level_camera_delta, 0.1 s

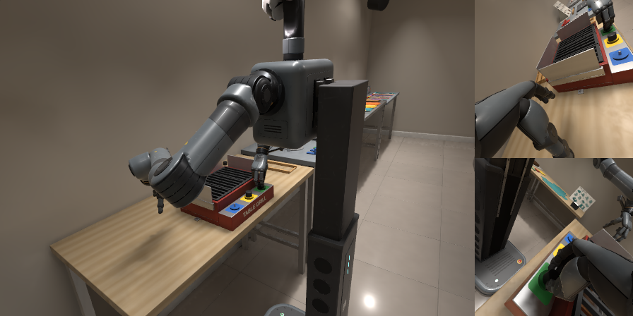R 88 553 1183, 0 100 0, -44 0 -90, 18, tips 14 29 123, 25 63 124, 6 65 123, -14 43 57. L -310 487 909, 0 100 1, -2 1 -100, 96, tips 17 13 122, 29 -105 124, 6 -107 125, -13 -40 66. Base. Camera 656, -2 33 94, 100 6 0

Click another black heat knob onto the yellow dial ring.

R500513501500500499485t511552467i498472487m500474487r500500500 L498501502500500500500t500500500i500499500m500500500r500500500 B500500500
